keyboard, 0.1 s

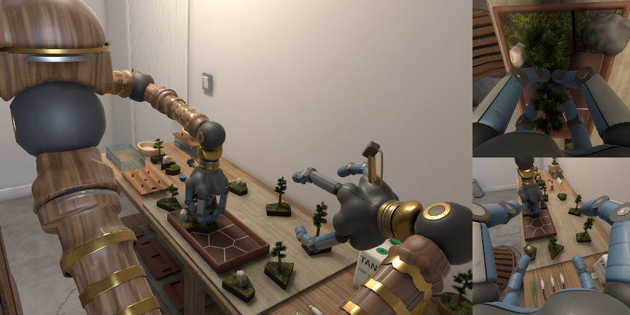R 201 354 655, -34 34 88, 74 67 3, 132, tips 0 -76 179, 75 0 179, 0 76 179, -75 0 179. L -66 622 1004, -5 100 5, 20 -3 98, 10, tips 0 15 179, 16 0 179, 0 -15 179, -15 0 179. Base. Camera 690, 2 38 93, 100 -6 0

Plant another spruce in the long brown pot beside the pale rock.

L> r2 z11 thumb 0 6 1 index 5 0 1 middle 0 -5 1 ring -6 0 1
